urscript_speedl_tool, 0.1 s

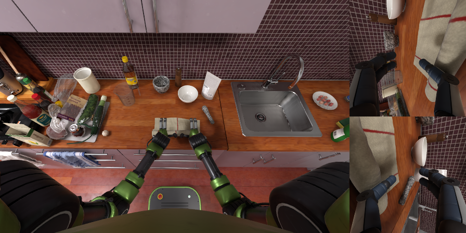R 114 872 445, 0 40 92, 0 -92 40, 48, tips 0 -34 146, 12 32 147, -12 32 147. L -70 871 444, 0 41 91, 0 91 -41, 48, tips 0 33 145, 12 -32 147, -12 -32 146. Base. Head 0 60. Camera 1829, 0 87 50, 100 0 0

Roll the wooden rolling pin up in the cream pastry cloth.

speedl(in_tool([0.000, 0.014, 0.031, 0.00, 0.00, 0.00]), a=5) # right
rq_move(150) # right
set_thumb([0.000, 0.000, 0.000]) # right
set_index([0.000, 0.000, 0.000]) # right
set_middle([0.000, 0.000, 0.000]) # right
speedl(in_tool([0.009, -0.019, 0.039, 0.00, 0.00, 0.00]), a=5) # left
rq_move(145) # left
set_thumb([0.000, 0.000, 0.000]) # left
set_index([0.000, 0.000, 0.000]) # left
set_middle([0.000, 0.000, 0.000]) # left
set_base([0.000, 0.000, 0.00])
set_head([0.00, 0.00])
